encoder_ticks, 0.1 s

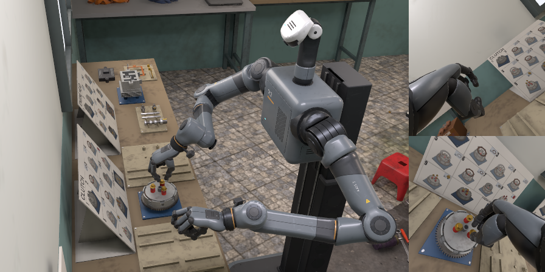R joints 39 42 -61 122 18 -94 87, 516 -61 107, -1 1 -100, 98 -21 -1, 13, tips 16 32 123, 25 60 124, 6 63 125, -14 43 58. L joints -24 56 -3 129 -6 -19 57, 529 308 197, 64 -12 -75, -74 14 -66, 13, tips 17 -26 108, 26 -67 110, 6 -44 75, -13 -40 67. Torso joints 711. Base. Camera 732 1221 1154, -23 -80 -55, -97 25 4
2496,2521,1350,3431,2249,976,3034,13,16,32,123,25,60,124,6,63,125,-14,43,58,1777,2687,2011,3514,1983,1836,2695,13,17,-26,108,26,-67,110,6,-44,75,-13,-40,67,711,0,0,2048

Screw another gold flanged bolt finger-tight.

2505,2637,1363,3466,2364,1219,2767,25,16,26,124,25,68,124,6,68,125,-13,42,63,1778,2686,2010,3511,1983,1837,2695,13,17,-26,108,26,-67,109,6,-44,75,-13,-40,66,711,0,0,2048
